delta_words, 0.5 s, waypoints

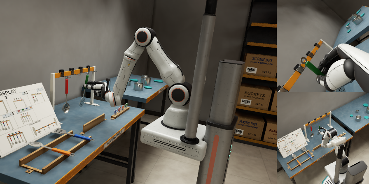R -314 354 1562, -96 1 28, 28 -6 96, 11, tips 21 48 176, 33 81 178, 8 81 177, -14 61 80, -31 59 72. Base. Camera 595, 2 23 97, 100 -10 0

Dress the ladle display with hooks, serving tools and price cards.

R left 20 down 20 away 24 tipnear 3 cw 4 tipleft 1 close 11t505537484i497480492m499482491r499500499l501500500 B500501500
